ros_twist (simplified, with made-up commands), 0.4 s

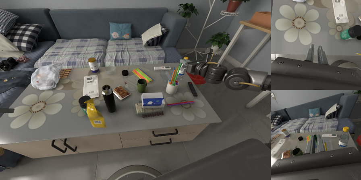R 600 -478 754, 98 7 -21, 7 -100 0, 8. L 560 447 685, 47 -18 -87, -35 -94 0, 14. Base. Camera 127 -24 1098, 67 -21 -71, -30 -95 0

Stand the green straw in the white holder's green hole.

right_twist: {linear: {x: 0.000, y: 0.000, z: -0.015}, angular: {x: 0.00, y: 0.00, z: 0.00}}
right_gripper: {position: 0.009}
left_twist: {linear: {x: 0.000, y: 0.000, z: 0.000}, angular: {x: 0.00, y: 0.00, z: 0.00}}
left_gripper: {position: 0.014}
cmd_vel: {linear: {x: 0.000, y: 0.000}, angular: {z: 0.000}}
